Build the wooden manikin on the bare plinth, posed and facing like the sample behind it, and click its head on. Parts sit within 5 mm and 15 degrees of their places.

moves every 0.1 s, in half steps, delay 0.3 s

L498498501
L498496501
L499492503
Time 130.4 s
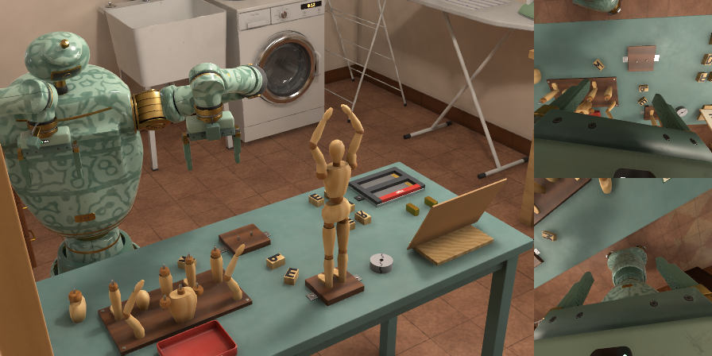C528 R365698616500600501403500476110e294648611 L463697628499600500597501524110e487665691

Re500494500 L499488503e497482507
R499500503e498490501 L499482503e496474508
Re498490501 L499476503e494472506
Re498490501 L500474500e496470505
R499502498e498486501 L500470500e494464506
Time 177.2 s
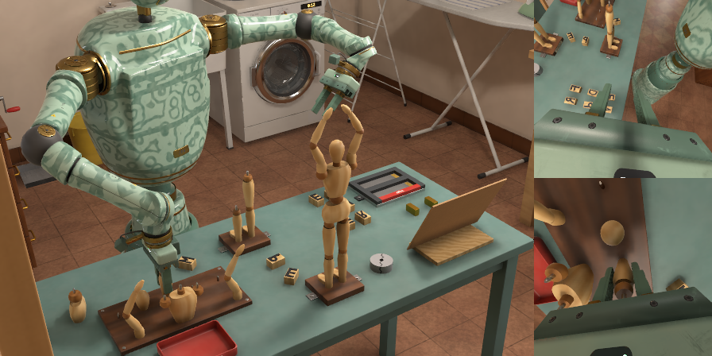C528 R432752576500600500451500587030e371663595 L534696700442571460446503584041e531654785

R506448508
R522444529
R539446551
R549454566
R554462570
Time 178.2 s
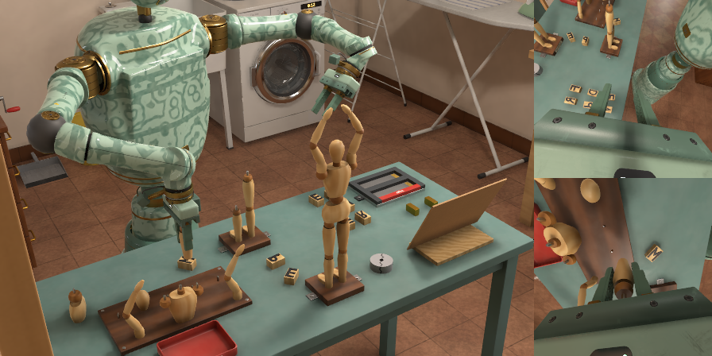C528 R444732592500600499451500587030e378654594 L534696700442571460446503584041e531654785

R555464572e565478515
R555464572
R555464572
R549466566
R540470557
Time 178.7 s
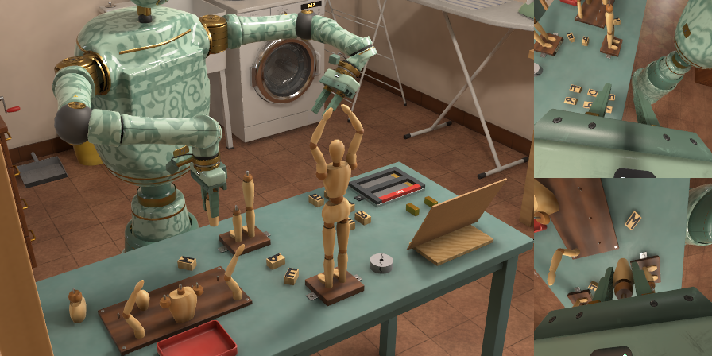C528 R461721614500600499451500587030e394650596 L534696700442571460446503584041e531654785

R529480541
R518486524
R507492510
hold
R498500501
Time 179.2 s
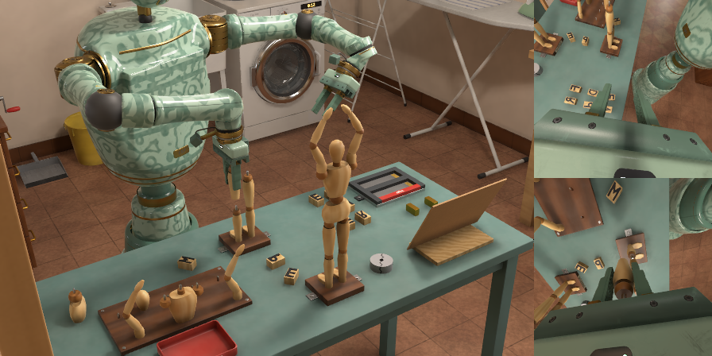C528 R473713629500600499451500587030e409646602 L534696700442571460446503584041e531654785

hold
hold
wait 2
R496508505
R495516511503500501500
R491524516
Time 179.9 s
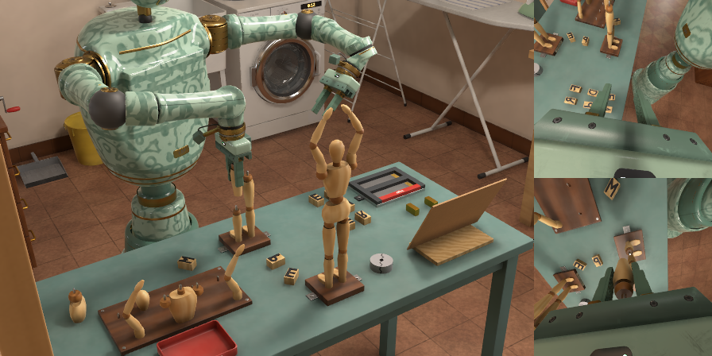C528 R475712631500600500451500587030e410645603 L534696700442571460446503584041e531654785

R489530517503500501500
R492528513
R497520507
R499516503
R498516501
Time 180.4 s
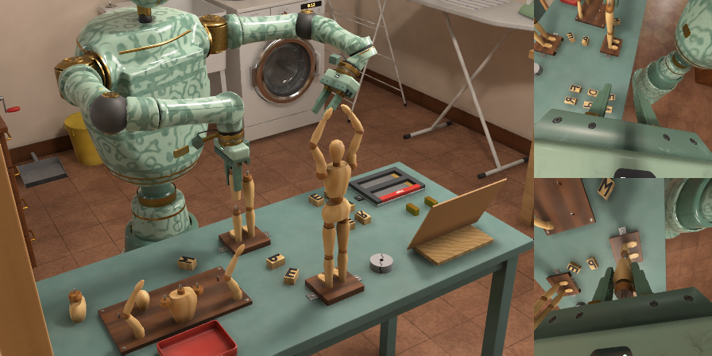C528 R473718634500600501451499587030e410649603 L534696700442571460446503584041e531654785

R498516501
R500516500
R499516498
R499516498
hold
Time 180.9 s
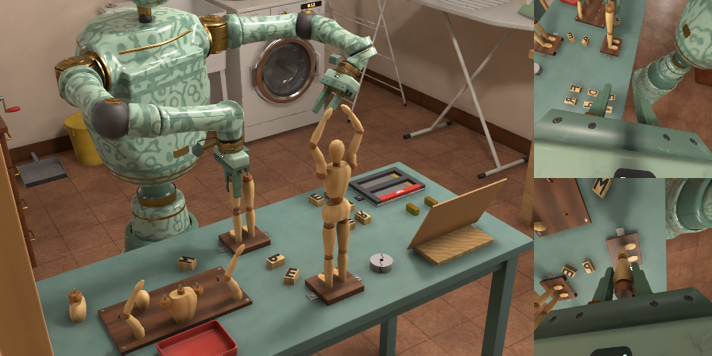C528 R473723635499600502451498587030e411652603 L534696700442571460446503584041e531654785

R498502501
hold
hold
R498502501500500500520
hold
hold
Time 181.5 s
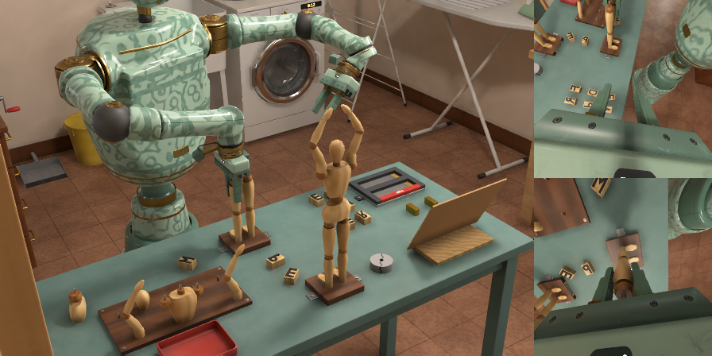C528 R473726635500600502451498587030e411654603 L534696700442571460446503584041e531654785

hold
R493496497
R482494491
R462488479
R441482465
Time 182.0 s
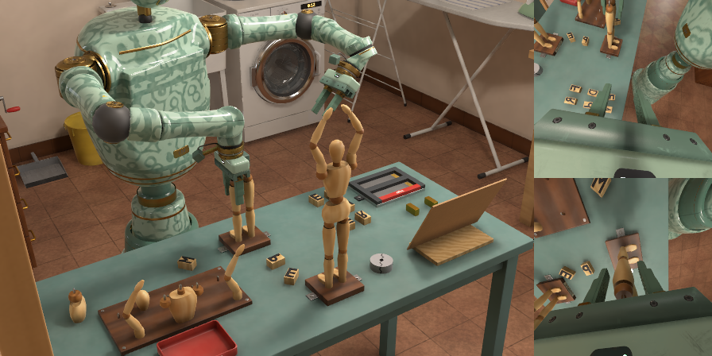C528 R473726635499600502451498587050e411654603 L534696700442571460446503584041e531654785

R424482454500498500500
R414486449501494502500
R412494443499486503503
R415506441498474501500
R417516440500464500500
